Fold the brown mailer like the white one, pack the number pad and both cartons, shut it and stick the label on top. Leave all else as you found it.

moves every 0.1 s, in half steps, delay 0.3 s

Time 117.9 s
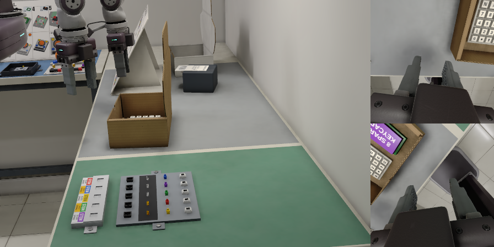C521 R429594558502600499440500420055e406470551 L448600620508600500489501401039e416478622

R526514456497464492500e516516473 L526474498502512459500
R528512455497464494497e520516473 L526474500502512461500
R530512455495464495500e520516471 L528474500502512461500
R530512457495462493497e518516471 L526474498503512463500
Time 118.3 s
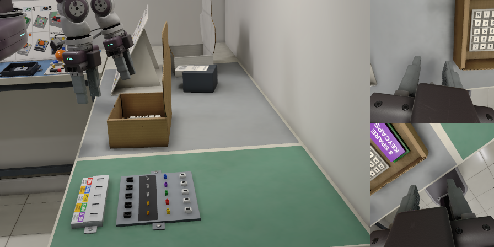C521 R435597549507600498463501407049e410473546 L453601622529596499477506403039e416479623

R528512457497462492500 L518472501503516477500
R528512457497464492497 L510470502501522494500
R528512457497464494500 L509468503500524502500
R527510462497466492500 L507470505501524504500
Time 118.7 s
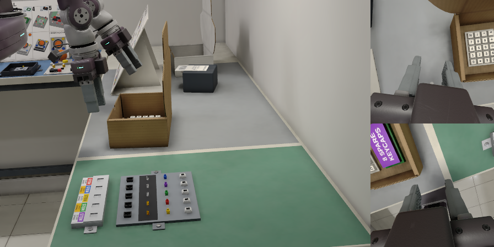C521 R441600540511599499489500401043e414476539 L459595621553585497471514405039e414479624

R524500474496476486500 L505474505501522504500
R521488489495486481500 L503478504501518504500
R516482498496492476500 L501480504501514504500
R514482502498492474500 L501478504501516504500
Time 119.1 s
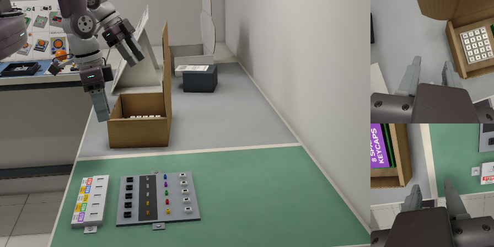C521 R447603532516599501514498401040e419479532 L461589622551585488455515412039e412474628

R518480501497490468500 L505474505501520504500
R520480499495490468500 L507476505503520504500
R514484500496492474500 L503480504502518502500
R510488501497494480500 L500482502500514502500
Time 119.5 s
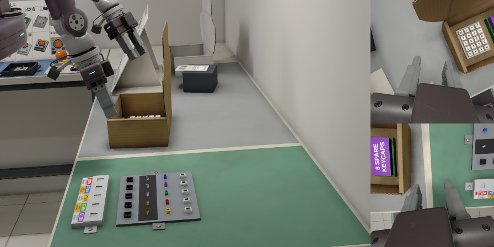C521 R452600531533594500520493402040e404483531 L461585623546587483444514418039e411471631

R510488499497496480500e496496501 L502484502500512502500e503488508
R510482497496490484500e516478498 L504486501500514502500e507488507
R514470488493482491500e539458488 L508480501500518502500e505492505
R508470489496472501500 L506482501501520504500
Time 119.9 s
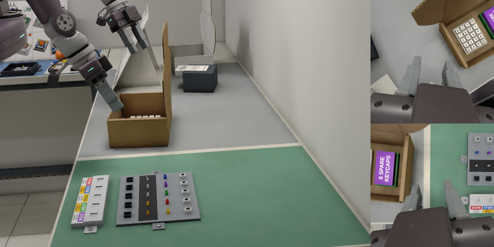C521 R455597532549587501525487404040e387490531 L462581624542588478435513426039e411467633

R507460493499466506500 L510478501501522504500
R507456493499462508500 L512480498501524504500
R509454493499460508500 L516484496501526504500
R509454493499460508500 L517486493501526506500
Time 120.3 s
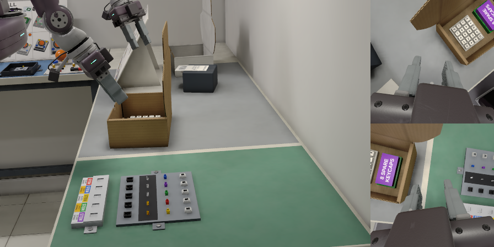C521 R458591530552585507538484409040e393482529 L464578624538589474425512435039e411465634

R511458492499460508500 L519490493503526506500
R515462494499460508500 L521492493503526504500
R520468499499460508500 L523494491501526504500
R525474502499460506500 L525494490501524504500
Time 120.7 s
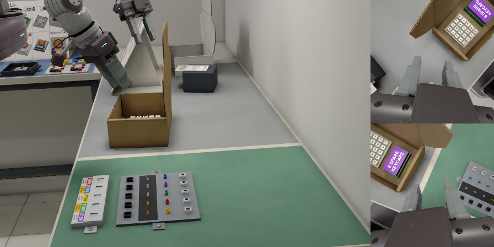C521 R460581529543588520563486424040e403470524 L468574624529590468414509449039e413465635

R531480505499460506500 L527494490501524504500
R536486509499460506500 L525496490501526504500
R540490512497460507500 L525496490501526504500
R541492514497460507500 L525496490501524504500
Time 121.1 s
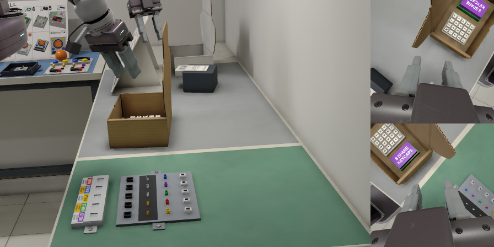C521 R465575529531590530583490445040e409466520 L473574622520592465406507466039e416468635

R541492514499460506500 L525494492501524504500
R540494512499462506500 L525494492501526504500
R540494510499462506500 L525494490501526504500
R536494511499464506500 L523494491501522504500
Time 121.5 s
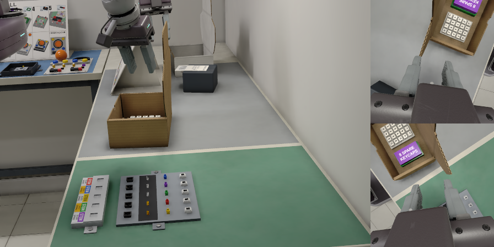C521 R474573531517592536595494471040e415470520 L479573620510592463401504484039e421473635

R524494509501476504500 L513496494500514502500
hold
hold
hold
